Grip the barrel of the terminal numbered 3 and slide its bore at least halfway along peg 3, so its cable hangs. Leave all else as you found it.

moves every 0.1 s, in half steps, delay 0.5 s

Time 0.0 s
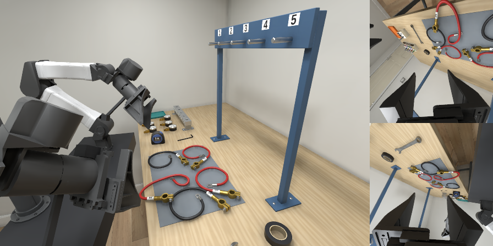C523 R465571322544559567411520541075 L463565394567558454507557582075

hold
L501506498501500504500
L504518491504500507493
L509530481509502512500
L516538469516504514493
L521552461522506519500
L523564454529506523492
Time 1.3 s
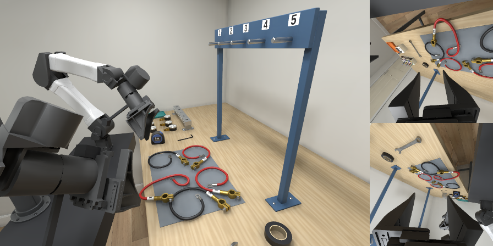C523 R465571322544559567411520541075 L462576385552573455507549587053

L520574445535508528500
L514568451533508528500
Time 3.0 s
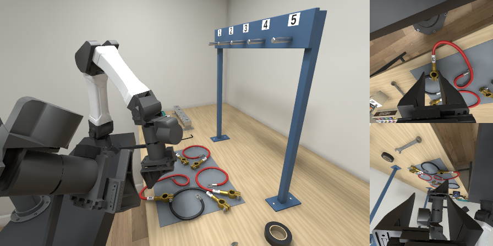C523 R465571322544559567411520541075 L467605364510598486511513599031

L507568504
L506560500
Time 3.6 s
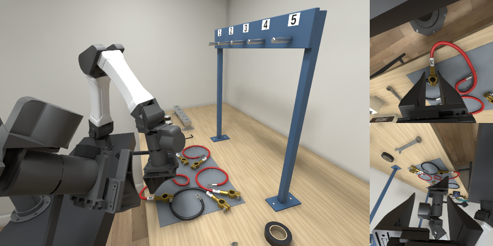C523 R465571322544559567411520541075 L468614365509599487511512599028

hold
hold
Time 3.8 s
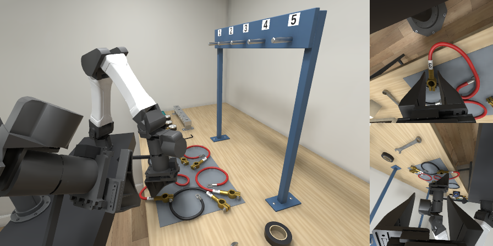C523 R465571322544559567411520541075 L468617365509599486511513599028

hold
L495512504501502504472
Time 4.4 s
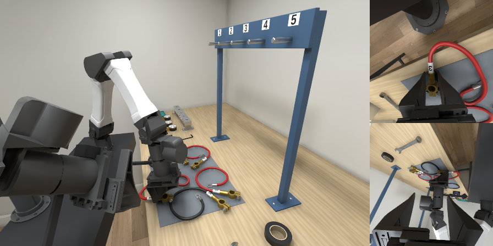C523 R465571322544559567411520541075 L469621364510598485512514598028

L504482501498500499500
L514452498494500493500
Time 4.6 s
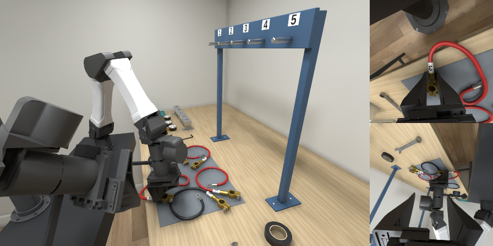C523 R465571322544559567411520541075 L469621364510598485512514598013

L518426497495500489500
L518402497495498483500
L516384500497498474500
L514376506497496468500
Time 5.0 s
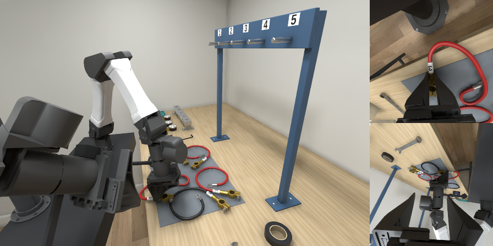C523 R465571322544559567411520541075 L469621364510598485512514598013

L515368510497496459500
L516366512498498453500
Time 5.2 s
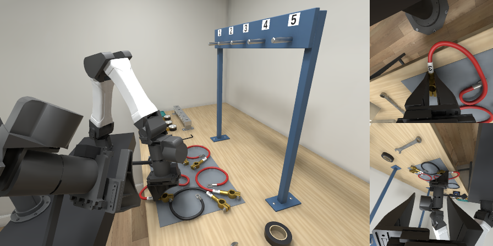C523 R465571322544559567411520541075 L469619364511598484512514598013

L513370517500498448500
L516372521500498446500
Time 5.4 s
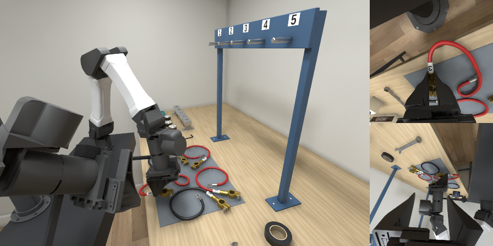C523 R465571322544559567411520541075 L470612364515597483513515598013

L523368523499496442500
L531358523498494440500
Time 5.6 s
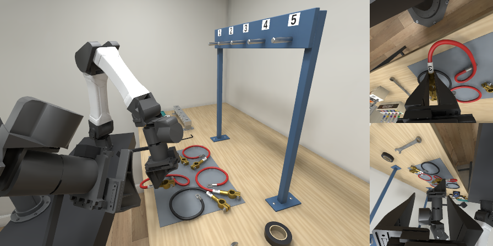C523 R465571322544559567411520541075 L472605364522596482513515598013

L544348525498492438500
L554342531497490437500
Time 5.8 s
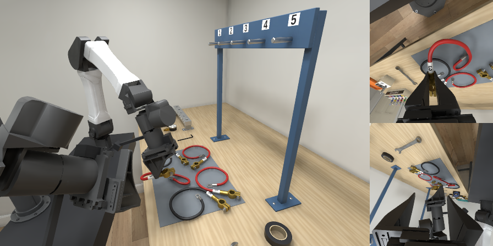C523 R465571322544559567411520541075 L474592364537591480515516598013

L570340543499486436500
L586334555498482432500
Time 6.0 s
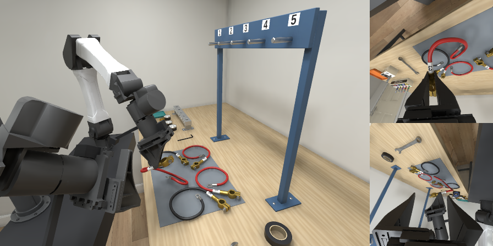C523 R465571322544559567411520541075 L474583365548585479517515597013

L596330565499478428500
L603326573498474426500
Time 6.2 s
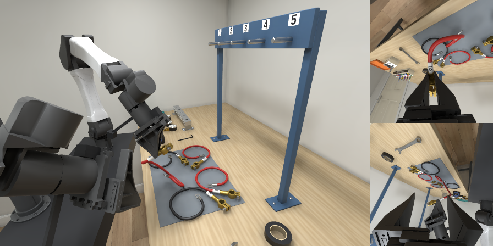C523 R465571322544559567411520541075 L476574367559578478518514597013

L602326576500474425500
L602324576500474423500
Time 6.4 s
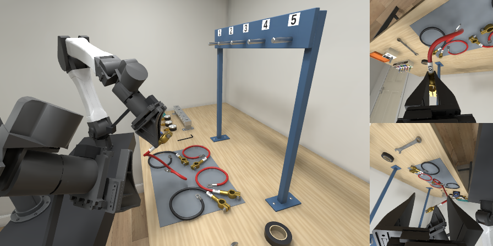C523 R465571322544559567411520541075 L478566369567571479517512598013

L608330576502474425500
L612336575505474426500
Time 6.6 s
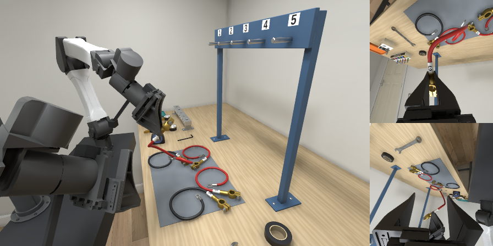C523 R465571322544559567411520541075 L483557374576563482515510598013

L608332570504478424500
L602324563504480424500
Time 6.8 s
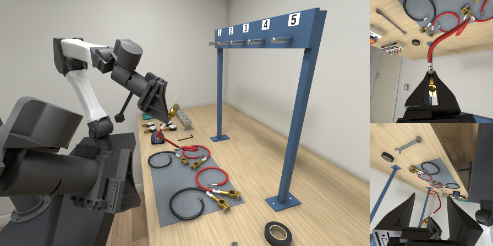C523 R465571322544559567411520541075 L489550379584553488510507599013

L592326556503484427500
L580330549502486431500
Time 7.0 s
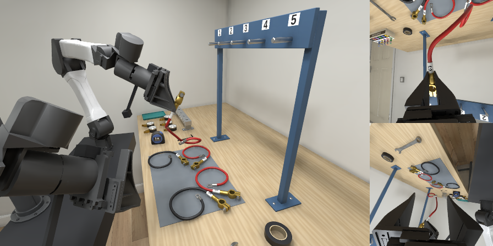C523 R465571322544559567411520541075 L495543385590542494505505600013

L565346540500488438500
L548366531500492446500
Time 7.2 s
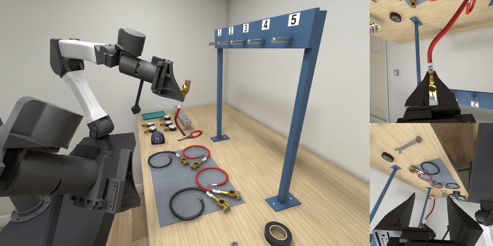C523 R465571322544559567411520541075 L501537390595532500499502600013

L532390520
hold
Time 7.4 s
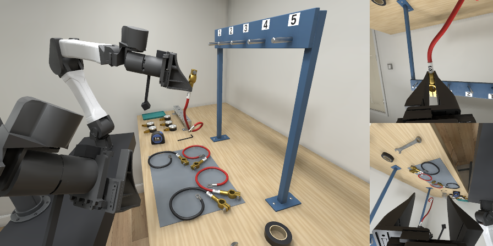C523 R465571322544559567411520541075 L508530395598521504495500600013

hold
hold
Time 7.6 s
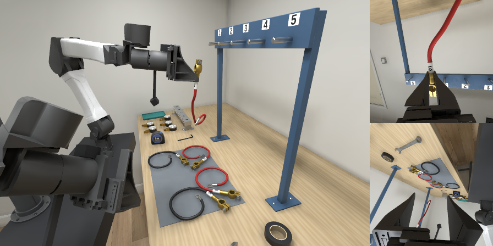C523 R465571322544559567411520541075 L512524399599510508492500600013

hold
L508432500
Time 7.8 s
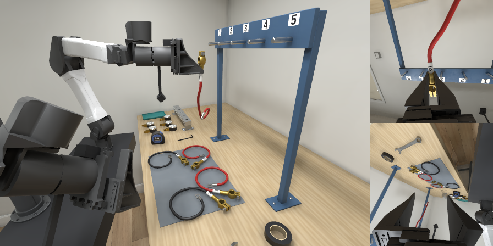C523 R465571322544559567411520541075 L515520400599504510490500600013

L508432500496500478500
hold
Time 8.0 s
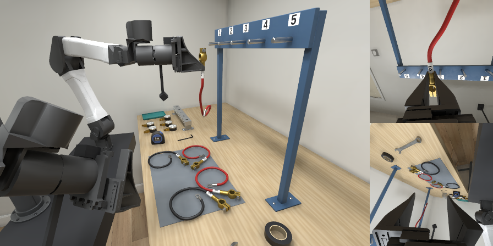C523 R465571322544559567411520541075 L515519401599502510490500599013

hold
L506434500
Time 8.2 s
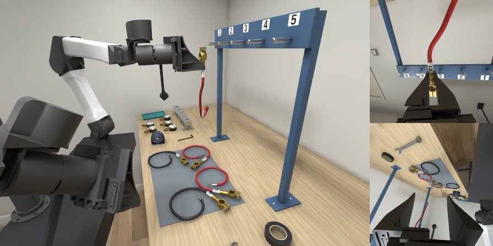C523 R465571322544559567411520541075 L515518401599501510490500599013

hold
hold
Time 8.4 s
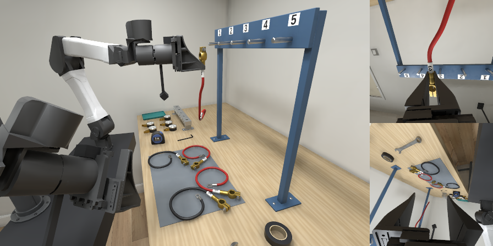C523 R465571322544559567411520541075 L516518401599501510490500599013

hold
hold
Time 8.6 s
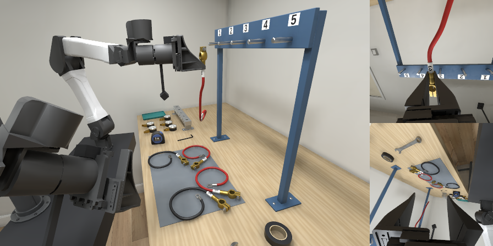C523 R465571322544559567411520541075 L516518401599501510490500599013

hold
hold
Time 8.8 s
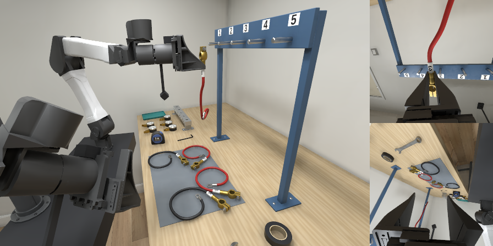C523 R465571322544559567411520541075 L516518401599501510490500599013

hold
hold
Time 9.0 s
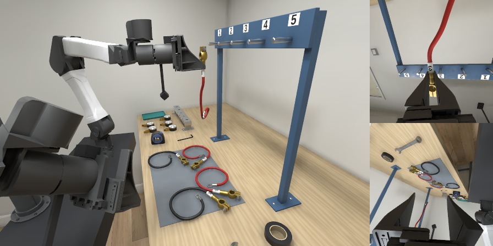C523 R465571322544559567411520541075 L516518401599501510490500599013

hold
hold
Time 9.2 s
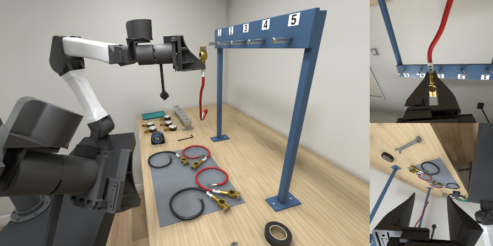C523 R465571322544559567411520541075 L516518401599501510490500599013

hold
L516438504497500480500
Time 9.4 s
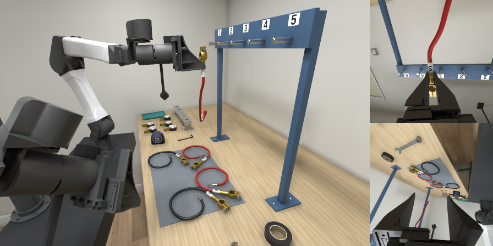C523 R465571322544559567411520541075 L516518401599501510490500599013

L529438509499502482500
L546432518500502484500
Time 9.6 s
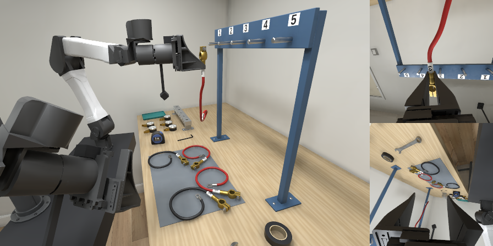C523 R465571322544559567411520541075 L516518401599501510490500599013

L563424526500500485500
L570418529502500483500
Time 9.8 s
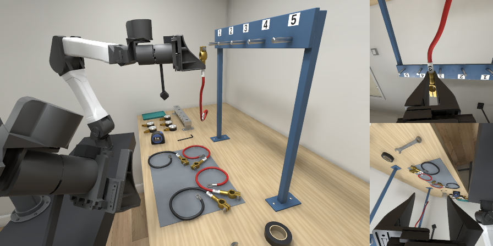C523 R465571322544559567411520541075 L516518401599501510490500599013

L572416528502502483500
L564424522501504481500
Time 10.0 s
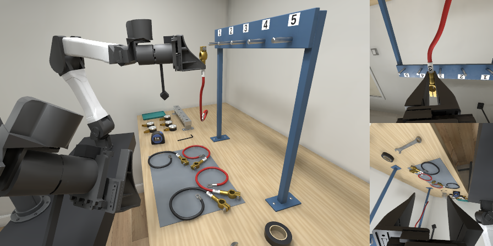C523 R465571322544559567411520541075 L517518401599501510490500599013

L557430518501504481500
L545436513501504481500
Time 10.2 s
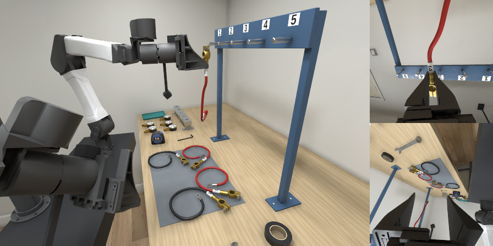C523 R465571322544559567411520541075 L521517403599501511489500599013

L533436506501504479500
L519434503
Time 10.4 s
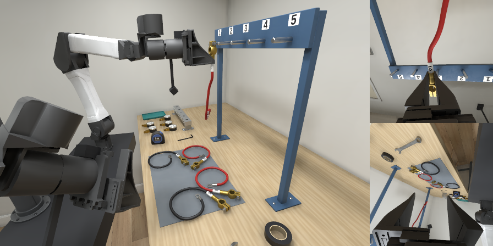C523 R465571322544559567411520541075 L526513406599500512488500599013

hold
hold
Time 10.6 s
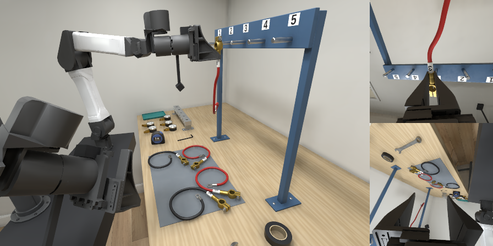C523 R465571322544559567411520541075 L531511408599499512488500599013

hold
hold
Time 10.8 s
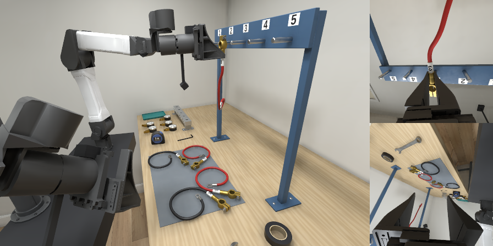C523 R465571322544559567411520541075 L533511408599499512488500599013

L505436503
hold
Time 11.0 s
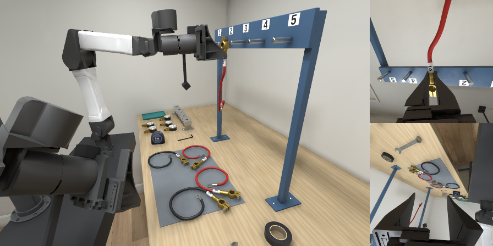C523 R465571322544559567411520541075 L534512408599499511489500599013

hold
hold
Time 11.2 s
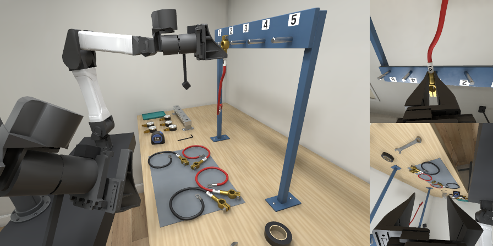C523 R465571322544559567411520541075 L534511408599499511489500599013

hold
hold
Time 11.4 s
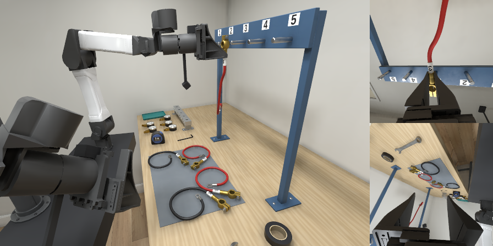C523 R465571322544559567411520541075 L534511408599499511489500599013

hold
hold
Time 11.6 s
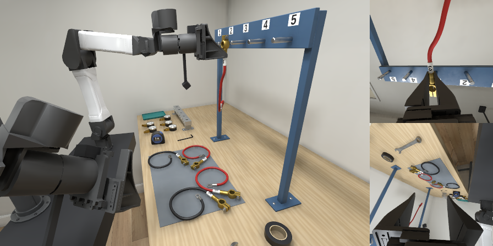C523 R465571322544559567411520541075 L534511408599499511489500599013

hold
hold
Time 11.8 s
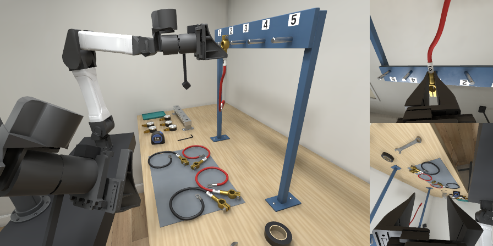C523 R465571322544559567411520541075 L534511408599499511489500599013

hold
hold
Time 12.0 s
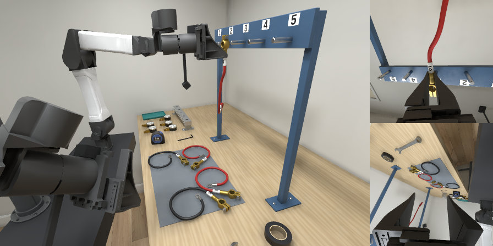C523 R465571322544559567411520541075 L534511408599499511489500599013

hold
hold
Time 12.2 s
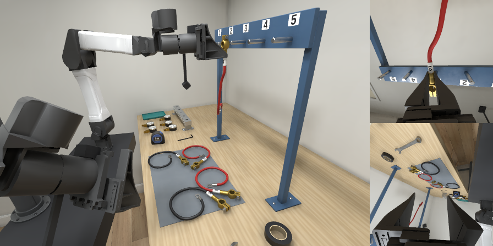C523 R465571322544559567411520541075 L534511408599499511489500599013

hold
hold
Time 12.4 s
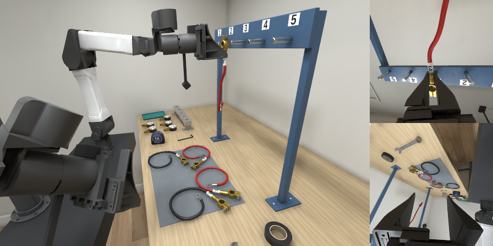C523 R465571322544559567411520541075 L534511408599499511489500599013

hold
hold
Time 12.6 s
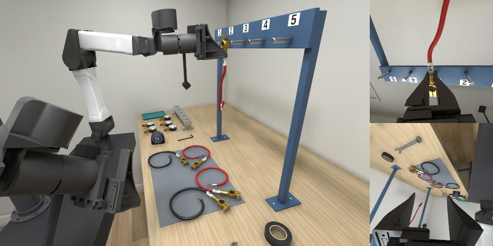C523 R465571322544559567411520541075 L534511408599499511489500599013

hold
hold
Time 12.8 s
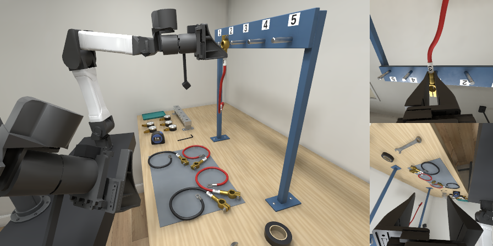C523 R465571322544559567411520541075 L534511408599499511489500599013

hold
hold
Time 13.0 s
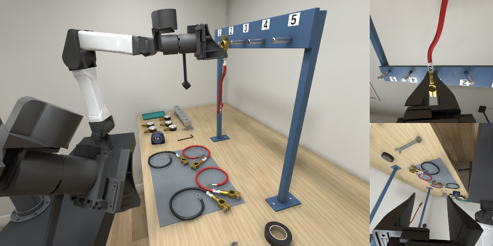C523 R465571322544559567411520541075 L534511408599499511489500599013

L507442502501500481500
L511446503500502484500
